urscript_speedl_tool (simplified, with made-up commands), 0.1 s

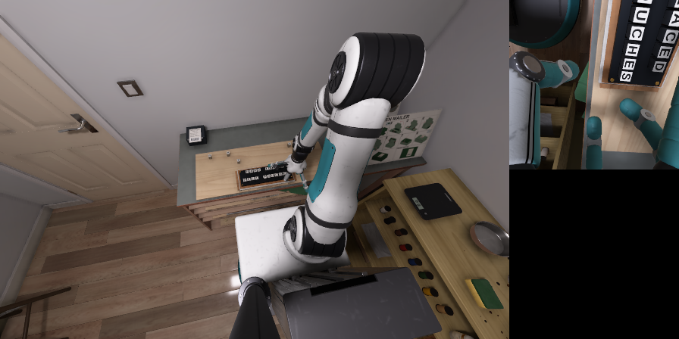R 190 778 421, -1 100 0, 62 0 78, 59, tips 0 -38 146, 113 -36 129, 22 30 146, -22 30 146, -113 -37 129. Base. Head -10 60. Camera 1749, 0 87 50, 100 0 0

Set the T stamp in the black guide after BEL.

speedl(in_tool([-0.182, 0.133, -0.021, 0.05, 0.07, 0.63]), a=5)
rq_move(159)
set_thumb([0.000, 0.000, 0.000])
set_index([0.000, 0.000, 0.000])
set_middle([0.000, 0.000, 0.000])
set_ring([0.000, 0.000, 0.000])
set_little([0.000, 0.000, 0.000])
set_base([0.000, 0.000, 0.00])
set_head([0.00, 0.00])
